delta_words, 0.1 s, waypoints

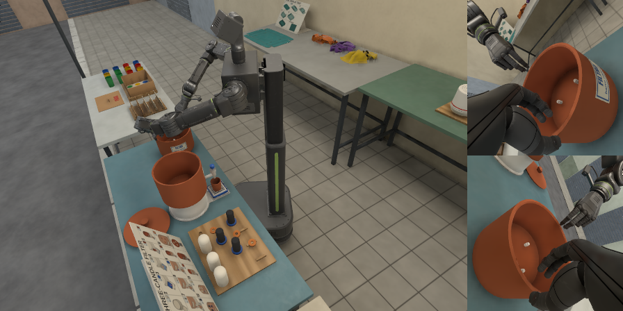R -437 960 1490, -25 96 16, -53 0 -85, 28, tips 12 19 104, 20 60 106, 5 59 105, -8 34 55, -18 33 50. L -557 963 1303, -25 96 15, -53 0 -85, 27, tips 13 -19 104, 20 -59 106, 5 -60 106, -8 -34 55, -18 -33 50. Base. Camera 1858, -7 66 75, 99 11 0

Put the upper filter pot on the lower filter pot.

R left 2 down 38 near 2 tipaway 0 close 1t500500500i500499500m500500500r500500500l500500500 L right 1 down 36 tipaway 0 close 1t500500500i500500500m500501500r500500500l500500499 B500500500
